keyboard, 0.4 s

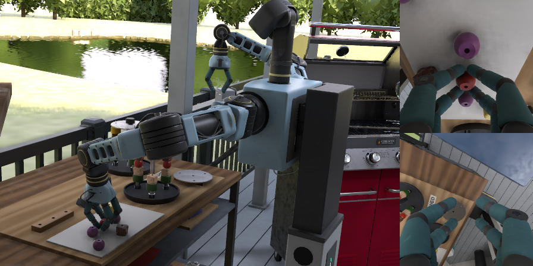R 91 300 1992, 0 100 0, 100 0 -2, 27, tips 19 -22 131, 19 22 131, -19 22 131, -19 -22 131. L -235 598 1321, 10 97 20, -91 0 42, 2, tips 19 8 130, 19 -10 130, -19 -12 131, -19 10 131. Base. Camera 639, 1 24 97, 100 -6 0

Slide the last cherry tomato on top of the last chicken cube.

L> d14 r64 w33 x2
